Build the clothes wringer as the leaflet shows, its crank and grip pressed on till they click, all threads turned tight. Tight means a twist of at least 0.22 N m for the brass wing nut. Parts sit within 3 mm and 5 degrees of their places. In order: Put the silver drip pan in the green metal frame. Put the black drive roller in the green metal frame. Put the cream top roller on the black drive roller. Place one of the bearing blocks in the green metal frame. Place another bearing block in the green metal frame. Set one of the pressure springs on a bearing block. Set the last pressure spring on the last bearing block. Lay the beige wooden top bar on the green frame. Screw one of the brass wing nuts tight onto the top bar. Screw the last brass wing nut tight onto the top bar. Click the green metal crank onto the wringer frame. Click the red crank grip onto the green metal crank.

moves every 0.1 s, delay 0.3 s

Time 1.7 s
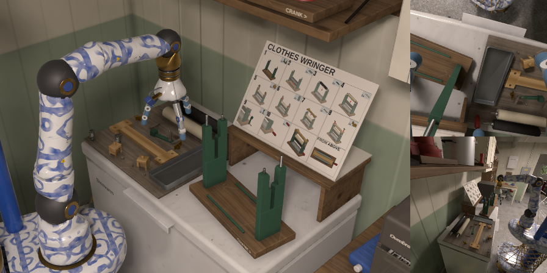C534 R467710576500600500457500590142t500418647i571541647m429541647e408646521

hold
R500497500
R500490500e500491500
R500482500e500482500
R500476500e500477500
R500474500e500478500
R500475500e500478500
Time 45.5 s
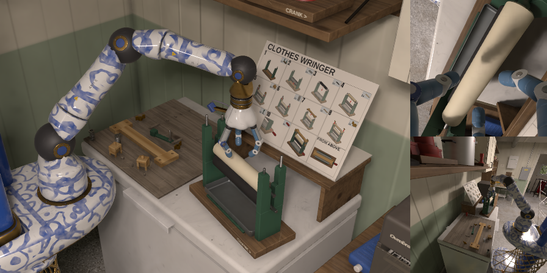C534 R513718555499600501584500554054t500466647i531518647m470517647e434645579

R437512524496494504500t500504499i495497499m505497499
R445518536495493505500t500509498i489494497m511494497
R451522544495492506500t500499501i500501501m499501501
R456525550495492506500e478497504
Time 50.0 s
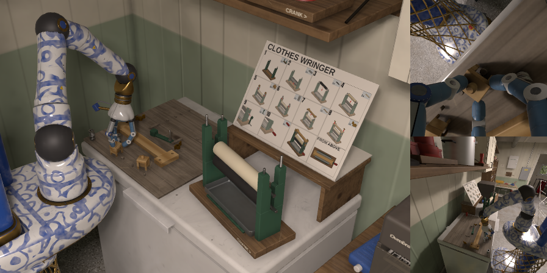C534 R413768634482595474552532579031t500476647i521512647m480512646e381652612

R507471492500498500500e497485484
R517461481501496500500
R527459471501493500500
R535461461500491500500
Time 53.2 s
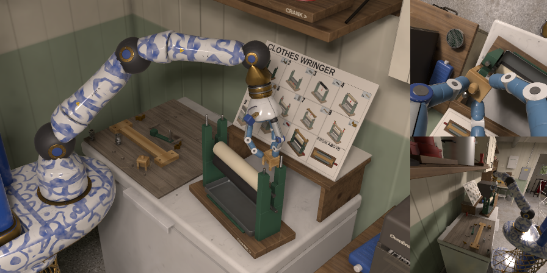C534 R535702528517595474448531579029t500479646i522511647m480511646e446652566

R501505501498500500500
R502509502497500500500
R502516501497500501500
R502521500i493499498
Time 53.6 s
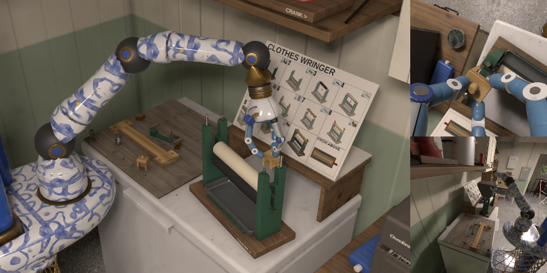C534 R535703528518595473448532579030t500479646i522511647m480511646e446652566

R501523500499500500500
R501520500e502504507
R501516499
R501514498m506500499
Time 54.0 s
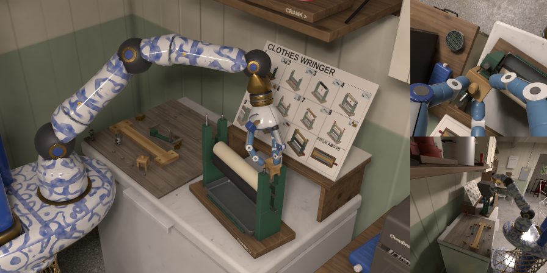C534 R536711528517594470448534578030t500479646i522511647m480511646e447653569

R501513498
R500513499499500501500
R500514500i493499498m506499498
R500515500499499501500
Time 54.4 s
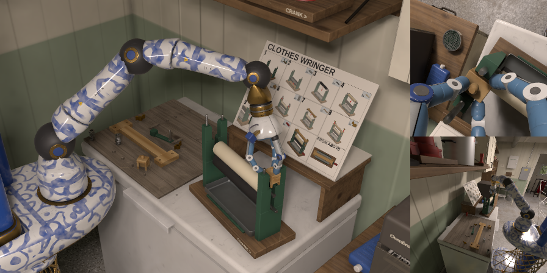C534 R536717527517594470448535578030t500479646i521511647m480511647e448655570

R500513500
R500510500500500501500t500502499i494497498m505498498
R500506500
hold
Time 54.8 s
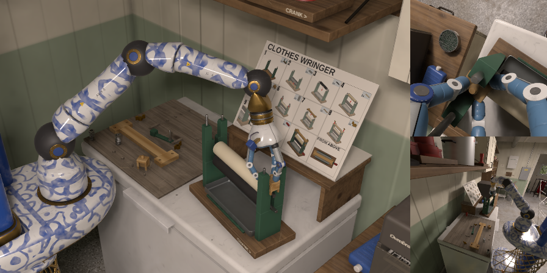C534 R536723527516594469447535577030t500479646i521512647m480511647e449656571

Ri495498498
hold
R500500500
hold
hold
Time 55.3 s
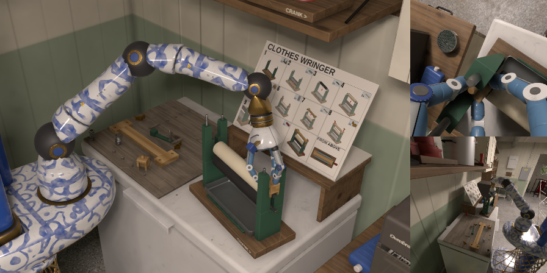C534 R536724527515594469447535577030t500478646i521511647m479510647e450657571

hold
Rm504500499
R500501500t500501500i498499500m502500500
R500502500t500499500i501500500m499500500
Ri501501500m499501500
Rt500498500i502501500m499501500
Rt500498500i502502500m498502500
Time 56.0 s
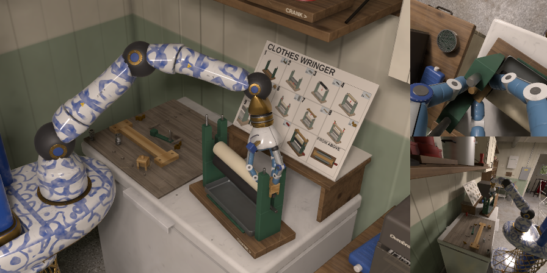C534 R536724527515594469447534577031t500478646i522511647m479510647e450657571

Rt500498500
Rt500498500i501501500
hold
hold
hold
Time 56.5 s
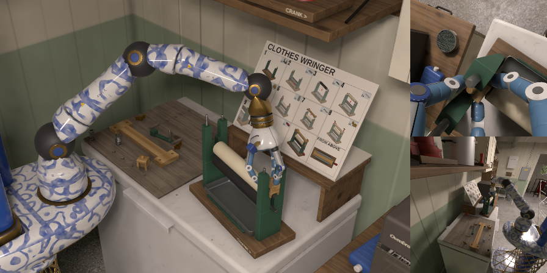C534 R536725527515594469447534577037t500474646i524513647m476512647e450657571

R500497500
R500494500t500499500i499500500m500501500
R500489500
R500485500
R500480500
R499477500
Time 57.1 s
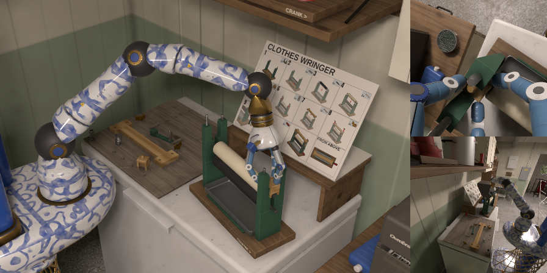C534 R536723527515594469447534577038t500474647i524513647m476513647e449656570

R496475502500503500500
R490476506502506500500
R478482515504514499500
R464490523507522498500
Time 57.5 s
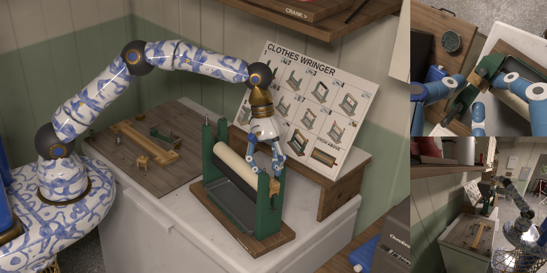C534 R536714528515594469447534578038t500473647i523513647m476513647e448654569

R452499530508530497500e467478522
R446507533509535498500e462479523
R443513536509537499500e461481520
R443517536508537500500e461483515
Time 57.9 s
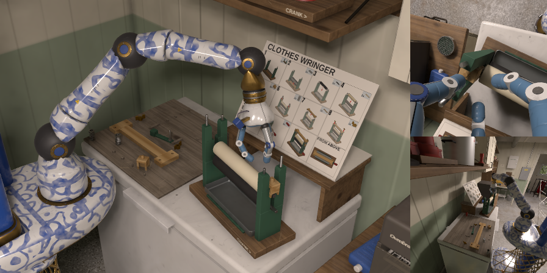C534 R525708535510596473468529590038t500473647i523513647m476513647e438647575

R443519536507537501500e463486513
R444521536506537502500e465488511
R446525537505537502500e468491510
R449529537504536503500e472495511
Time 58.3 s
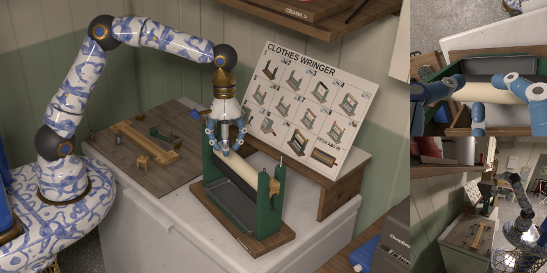C534 R501714550501598481519518596038t500473647i523513647m476513647e421639581

R451532539504536504500e477499514
R454533541503535505500e480502518
R456534543502535505500e483506522
R459535544501535506500e486510525
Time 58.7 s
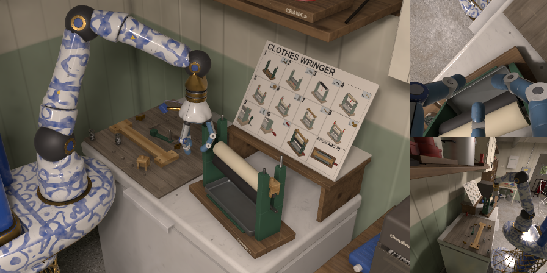C534 R478725565491599490564514575038t500473647i523513647m476513647e408636586

R462536546500535506500e489515529
R465537548500535507500e491518531
R468538549499535507500e494522532
R472538548499534508500e497524532
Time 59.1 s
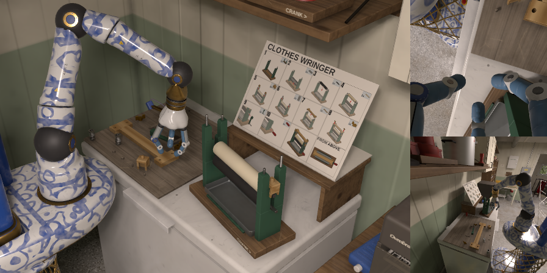C534 R460739583481598498592519535038t500473647i523513647m476513647e401640596

R478534540499529507500e499523527
R484526531499522506500
R491515518499513504500
R497506507
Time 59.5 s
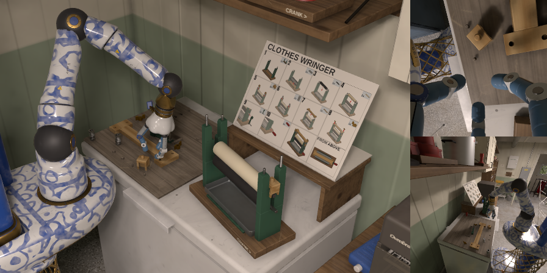C534 R447755603472596507595529488038t500473647i523513647m476513647e399649610

R500502501501502500500
hold
hold
R496509501500499501500t500499500i501501500m499501500
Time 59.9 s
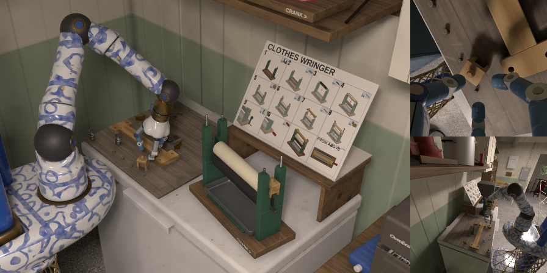C534 R444760610468594510590533472038t500473647i523513647m476513647e399652612

R493517501t500496500i504502500m497502500
R493519501
R495515501
R497508501
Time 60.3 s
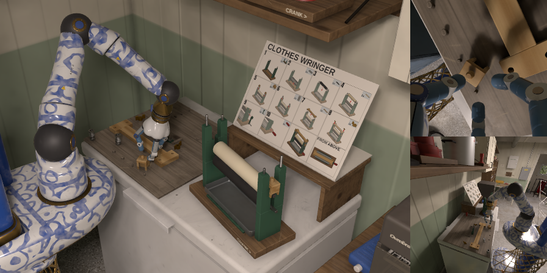C534 R443763610468594510590534473039t500473647i524513647m476514647e400654614

hold
R500500500
hold
Rt500503500i496498500m503498500
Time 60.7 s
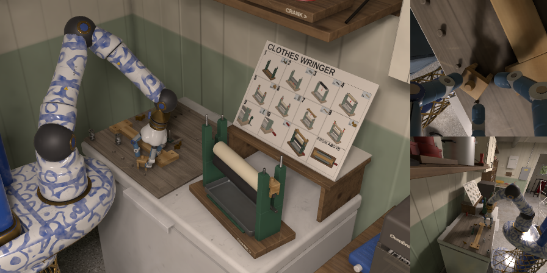C534 R441768610468594510590534473046t500469647i527515647m473515647e401656615

Rt500505500i495497500m505497500
Rt500505500i495497500m505497500
Rt500505500i494497500m505497500
Rt500505500i494497500m505497500
Rt500505500i494497500m505497500
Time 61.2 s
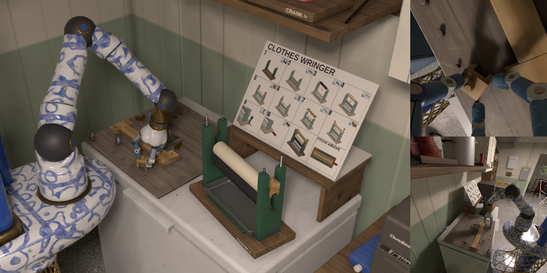C534 R441768610468594510590534473037t500473647i523513647m477513647e401656615

Rt500502499i497498498m503498498
Rt500503498i495497497m505497497
hold
Rm505498498
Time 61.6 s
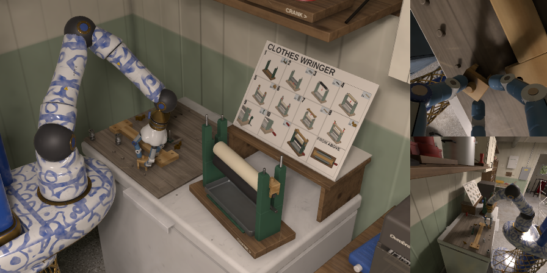C534 R441768610468594510590534473031t500476647i520511648m480511648e401656615

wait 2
R501485499501498499500e494493495
R504469497501494498500e488483487
R510453493502483495500e485474476
R518444489504471492500e485470468
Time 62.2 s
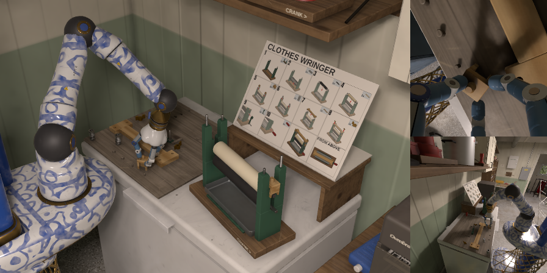C534 R441767610468594510590534473031t500476646i520511647m480511647e400655614

R526441484504459490500
R530443481503453490500
R531443480501452491500
R530441480499455492500e497480463
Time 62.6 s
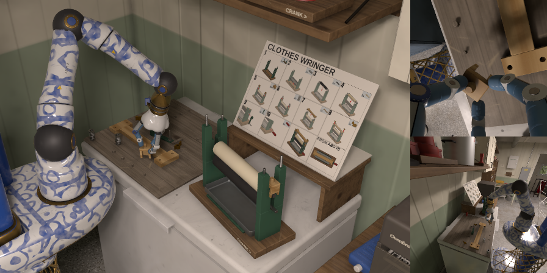C534 R447747607474596507597526503031t500476646i520511647m480511647e394642602

R527438480498460493500e498484465
R526438481498464495500e501487468
R529440482496462496500e506491476
R535444483494458496500e511496488
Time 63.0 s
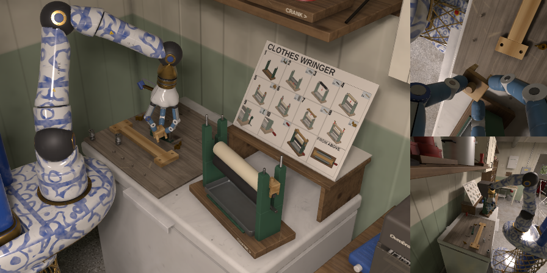C534 R460723598487599496576513563031t500476646i520511647m480511647e393633585

R542452487492453497500e517503503
R547461490491450498500e522507512
R548474493489450499500e524510516
R545487495488453499500e523510514
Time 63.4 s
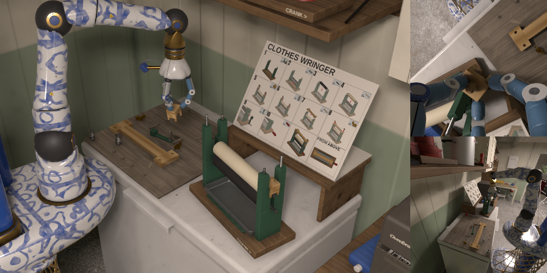C534 R473699591499599487531513594031t500476646i520511647m480511647e397631579

R535504496489462500500e516508510
R523518497492473500500e509505506
R512528497495484500500
R504529498497492499500
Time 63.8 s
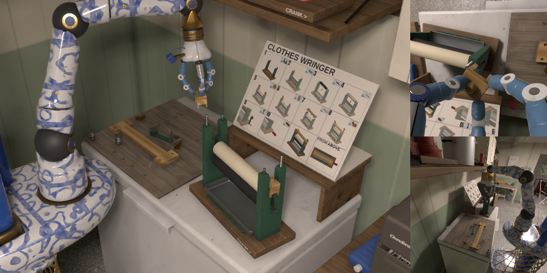C534 R492690588512596477465526590031t500476646i520511647m480511647e407635585

R500520499
hold
hold
hold
